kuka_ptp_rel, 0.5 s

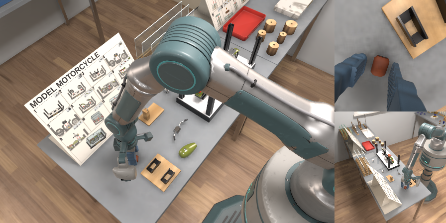R joints -17 60 96 12 27 -33, 553 181 784, -8 8 -99, -62 77 11, 42. Torso joints 266. Base. Camera 195 397 1706, 36 -42 -83, -78 -63 -2

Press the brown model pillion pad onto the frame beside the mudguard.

PTP_REL {A1 0.23, A2 1.23, A3 -0.81, A4 0.06, A5 -0.39, A6 -0.33}
GRIP(41.3)
